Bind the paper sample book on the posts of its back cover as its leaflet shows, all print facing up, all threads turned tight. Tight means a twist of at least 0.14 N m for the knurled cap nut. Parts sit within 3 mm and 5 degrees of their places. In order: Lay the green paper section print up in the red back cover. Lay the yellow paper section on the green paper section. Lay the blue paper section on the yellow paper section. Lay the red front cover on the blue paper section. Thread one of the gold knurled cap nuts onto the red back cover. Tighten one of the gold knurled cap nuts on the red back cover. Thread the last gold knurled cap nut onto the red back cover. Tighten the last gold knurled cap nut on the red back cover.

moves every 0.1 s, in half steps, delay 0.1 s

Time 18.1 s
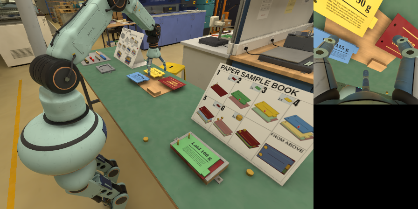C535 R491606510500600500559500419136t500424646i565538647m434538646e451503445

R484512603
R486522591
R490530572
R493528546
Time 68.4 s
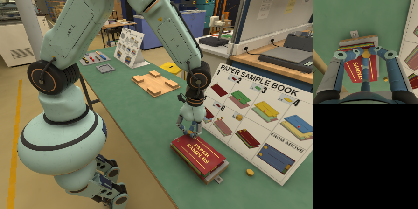C535 R529615365499600501598501482016t500485646i515507646m486508646e473488376

R502502496500620500500
R501502498499618502500
R501500498499620502500
R501500498500618500500
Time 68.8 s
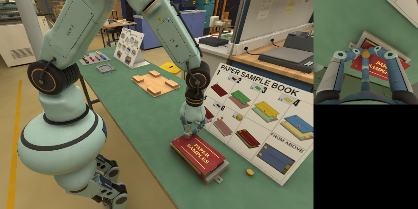C535 R529615365500600501557501418016t500484646i515507646m486507645e473488376

R501502498498620499500
R499502497499618502500i487496493
R499500497500620500500
R499500497500622500500
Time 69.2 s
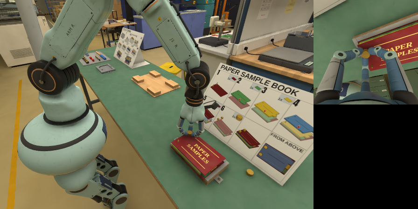C535 R530615365501600501474501403016t500484647i514507646m485507646e473488376

R500500500499618502500t500511495i489495494m512494494
R500500500499614502500t500509496i492496496m509495496
R500500500500588500500t500503499i497498499m503498499
R500500500500562500500t500498500i501500500m499500500
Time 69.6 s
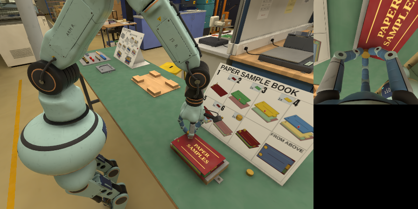C535 R530615365501600500405501470016t500485646i513508646m484508646e473488376

R500502500499534502500t500496500i502501500m497501500
R500502500t500494500i503503500m495501500
Rt500493500i505504500m495503500
Rt500495500i504503500m498503500
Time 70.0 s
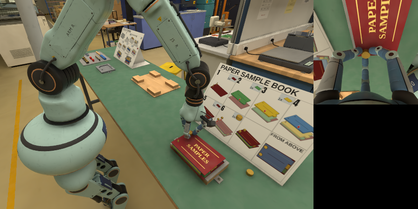C535 R530615365500600499400500499023t500481646i516509646m481509646e473488376

R500500500500494500500t500498500
R500498500501466498500
R500498500501434498500
R500498500500408500500
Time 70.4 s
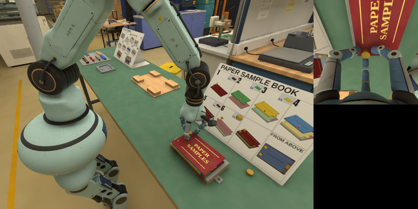C535 R530615365501600500401501488031t500476647i520512646m479511646e473488376

R500498500500388500500
R500500500501380498500
R498500499501382498500
R498500499500380500500
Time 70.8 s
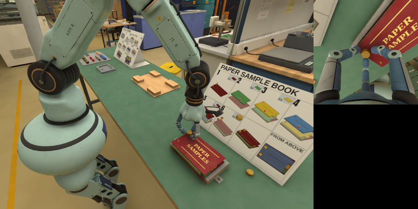C535 R530615365501600500437501422031t500476647i520512646m479512646e472488376

R500500500500380500500
R502500501501378498500
R500500500501382498500
R498500499500382500500
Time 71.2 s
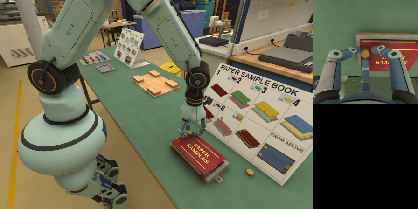C535 R530615365500600501511501401031t500476647i520512646m479512646e473488376

R500500500500380500500
R500500500500380500500
R500500500501378498500
R500500500501382498500
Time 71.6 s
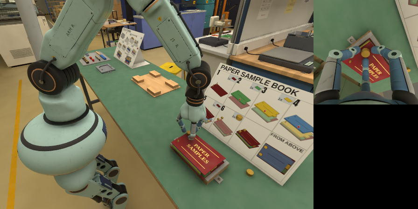C535 R529615365499600501590501456031t500476647i520512646m479512646e473488376

R500500500500380500500
R499500502500380500500
R500500500500382500500
R500500500500378500500
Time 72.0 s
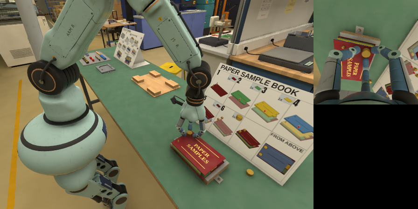C535 R529615365499600500591501542031t500476647i520512646m479512646e473488376

R500500500500380500500
R500500500501382498500
R500500500501382498500
R500500500501378498500
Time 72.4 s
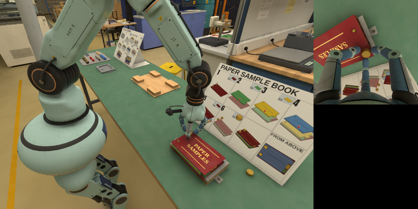C535 R529615365499600500524501597031t500476647i520512646m479512646e473488376

R499502502500380500500
R498502499498382499500
R498500499499386497500t500505500i497498500m504498500
R500500500501410498500
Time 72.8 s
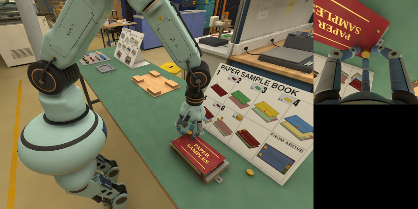C535 R529615365500600499438501578031t500476647i520512646m479512646e473488377

R500500500500438500500t500505500
R500500500500468500500t500505500i497498500m504498500
R500500500500490500500t500505500i497498500m504498500
R500500500500498500500t500500499
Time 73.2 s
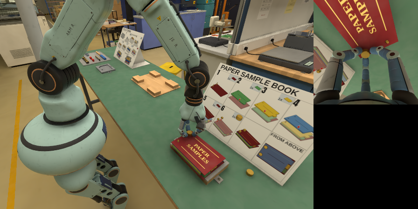C535 R529615365501600499408501540022t500482647i517510646m483510646e472488377

Rt500499499i497498500m499500500
R500500500500506500500i497498501m499500500
R500500500500534500500i499499500
R500500500500566500500t500504499i496498498m506497498
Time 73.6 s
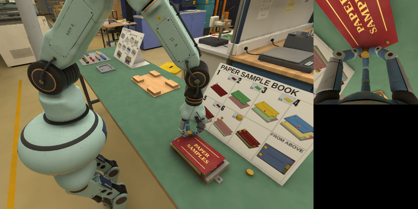C535 R529615365501600499409501541020t500481646i514508647m483509647e472488377

R500500500500594500500t500507497i492496495m511494495
R502500501499610502500t500509496i489494493m513492493
R500500500499616502500t500510496i488494493m513491493
R500500500500620500500i487494493m513491493
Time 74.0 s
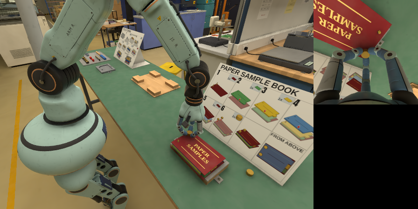C535 R529615365500600499451501587017t500483646i514507646m485509646e473488377

R500500500500618500500t500509496
R500500500500618500500
R501500498501620503500m513490493
R501500498502618501500
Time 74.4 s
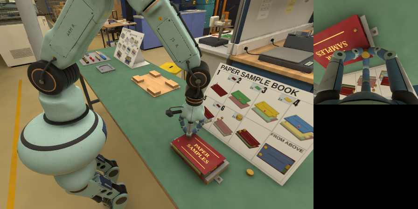C535 R529615365500600499538501592016t500484646i514507646m486509646e473488377

R501500498500620500500
R499500497499620502500
R499500497499622502500
R499500497500622500500
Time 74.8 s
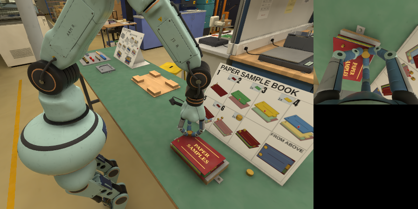C535 R529615365499600500596501529016t500484646i514507646m486509646e473488376

R498500499500620500500
R498500499500620500500i486495493m511491493
R500500500500618500500
R500500500500620500500
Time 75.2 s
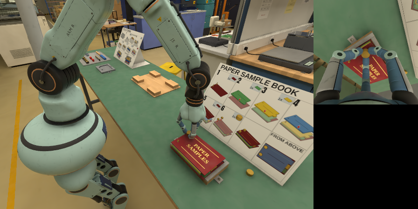C535 R529615365500600501582501443016t500484646i514507646m486509646e473488376

R498500499500618500500
R498500499500618500500
R500500500499622502500
R500500500499622502500
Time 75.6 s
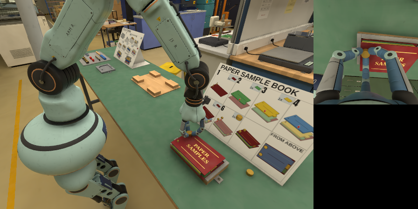C535 R529615365501600501508501400016t500483646i514507646m486508646e472488376

R500500500500622500500
R500500500500620500500
R500500500500618500500
R500500500500614500500t500507497i491496496m510493495
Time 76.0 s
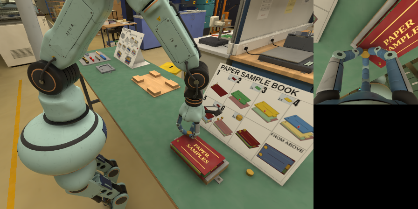C535 R529615365501600500426501433016t500484646i513507646m485508646e472488376

R502500501500592500500t500502499i497499499m503498499
R502500501499560502500t500499500i501500500m499500500
R500500500499530502500t500497500i503501500m497501500
R500500500500510500500t500495500i504503500m496502500
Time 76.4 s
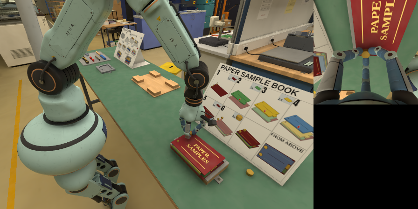C535 R529615365501600499400501494019t500483646i515508646m485510647e473488376

hold
Ri503502500m497501500
R500500500500494500500i502501500
R500500500500468500500t500499500i502501500
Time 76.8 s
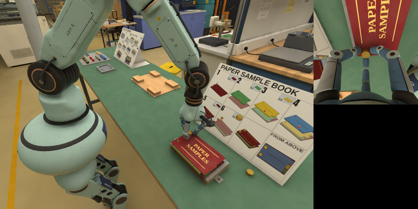C535 R529615365501600499400501498027t500478646i518510646m481511647e472488376

R500498500500436500500
R500498500501406498500
R500498500501390498500
R500500500500384500500m500501500
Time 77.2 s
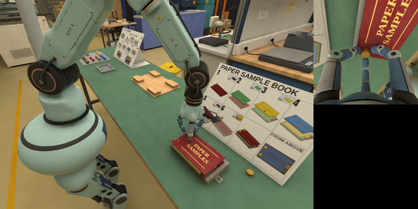C535 R529615365501600500410501456030t500477646i520511646m480511647e472488376

R500500500500382500500t500499501
R500500500501380498500
R500500500501382498500
R500500500500380500500
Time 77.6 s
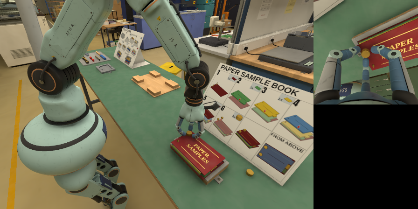C535 R529615365501600501477501403031t500476647i520511646m480512647e472488376

R500500500500382500500
R500500500500382500500
R500500500501380498500
R500500500501382498500
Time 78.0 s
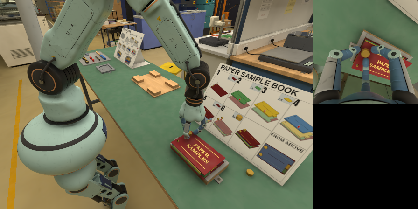C535 R529615365500600501553501415031t500476647i520511646m480512647e473488376

R500500500500382500500
R500500500500380500500
R500500500500382500500
R500500500500382500500
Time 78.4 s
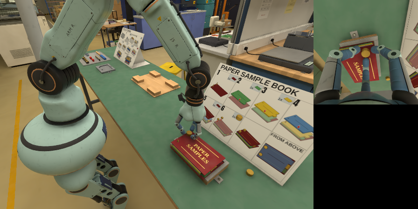C535 R529615365499600501600501500031t500476647i520511646m480512647e473488376

R500500500500380500500
R500500500500380500500
R500500500500382500500
R500502500501384498500
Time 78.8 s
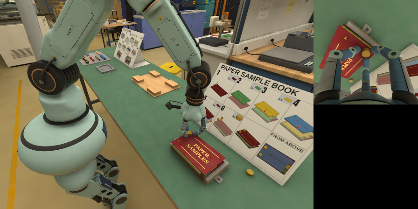C535 R529615365499600500571501570031t500476647i520511646m480512647e473488376

R500502500501380498500
R500500500500380500500
R500500500500380500500
R500502500501382498500
